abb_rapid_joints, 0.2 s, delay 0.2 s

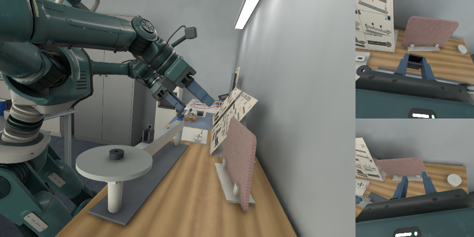R joints 43 107 -29 129 -110 53 51, 444 -420 280, 80 -12 -58, -15 -99 0, 37. L joints 94 6 -89 103 -137 66 71, 483 -159 211, 66 -49 -57, -59 -81 0, 31. Torso joints 350. Base. Camera 210 -868 337, 34 91 -22, 94 -33 11
T_ROB_R: MoveAbsJ [42.6,106.6,-28.6,129.2,-109.9,53.4,50.8], vmax, fine, tool0;
T_ROB_R: g_MoveTo 37.0;
T_ROB_L: MoveAbsJ [93.5,6.2,-88.7,102.6,-137.2,66.4,71.2], vmax, fine, tool0;
T_ROB_L: g_MoveTo 31.3;
Set_torso [349.7];
Set_base [0.0,0.0,0.0];

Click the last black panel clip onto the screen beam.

T_ROB_R: MoveAbsJ [42.7,106.5,-27.9,129.0,-109.2,53.9,50.3], vmax, fine, tool0;
T_ROB_L: MoveAbsJ [93.1,3.9,-90.9,104.1,-139.8,67.9,75.6], vmax, fine, tool0;
T_ROB_L: g_MoveTo 0.6;
Set_torso [346.1];
